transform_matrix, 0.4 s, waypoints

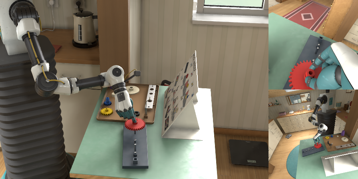R 372 -614 106, 35 -18 -92, -41 -91 3, 5, tips 15 32 124, 16 59 125, 7 45 63, -10 43 56, -22 42 51. Base. Camera -223 -1996 1130, 34 80 -50, 92 -39 0
matrix: 0.843 -0.407 0.351 0.372 -0.364 -0.913 -0.184 -0.614 0.395 0.027 -0.918 0.106; gripper: 0.005; thumb: 0.015 0.032 0.124; index: 0.016 0.059 0.125; middle: 0.007 0.045 0.063; ring: -0.010 0.043 0.056; little: -0.022 0.042 0.051
base: 0.000 0.000 0.000

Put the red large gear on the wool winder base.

matrix: 0.842 -0.409 0.350 0.373 -0.367 -0.912 -0.184 -0.614 0.395 0.027 -0.918 0.097; gripper: 0.000; thumb: 0.017 0.053 0.117; index: 0.019 0.040 0.118; ring: -0.011 0.044 0.055; little: -0.021 0.042 0.051
base: 0.001 0.000 0.000
